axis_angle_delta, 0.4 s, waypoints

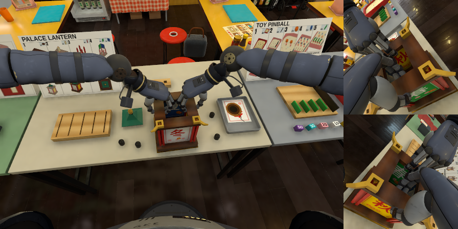R 494 -75 190, 0 2 -100, -15 99 2, 33, tips 16 23 124, 24 71 126, 6 71 125, -10 43 56, -22 42 51. L 476 45 193, 0 2 -100, -15 99 2, 34, tips 15 -22 124, 24 -71 125, 6 -71 125, -10 -42 56, -22 -42 51. Base. Head 0 56. Camera 121 0 692, 56 0 -83, 0 -100 0

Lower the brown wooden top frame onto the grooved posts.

right position: 0.0 -0.1 -0.1; rotation: 0.97 -0.10 0.22 0.1; gripper: 1.9; thumb: 0.0 1.4 -0.3; index: -0.1 -0.7 -0.2; middle: 0.0 -0.8 -0.3; ring: 0.0 0.0 0.0; little: 0.0 0.0 0.0
left position: -0.1 0.2 -0.3; rotation: 0.03 0.00 -1.00 0.5; gripper: 2.0; thumb: 0.0 -0.7 -0.1; index: 0.0 0.4 -0.1; middle: 0.0 0.4 -0.1; ring: 0.0 0.0 0.0; little: 0.1 0.1 0.1
base: 0.0 0.0 0.0
